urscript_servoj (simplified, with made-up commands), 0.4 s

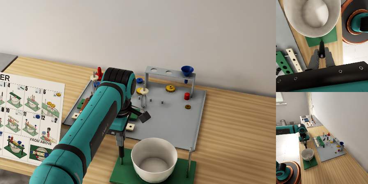R joints -3 -17 112 0 85 -92, 481 25 997, 0 0 -100, -100 -10 1, 17. Base. Camera -219 -282 1801, 74 26 -62, 33 -94 0
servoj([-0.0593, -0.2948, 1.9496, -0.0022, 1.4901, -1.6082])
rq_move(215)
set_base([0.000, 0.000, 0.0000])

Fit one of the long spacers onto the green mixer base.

servoj([-0.0592, -0.2914, 2.0267, -0.0022, 1.4107, -1.6079])
rq_move(226)
set_base([0.000, 0.000, 0.0002])
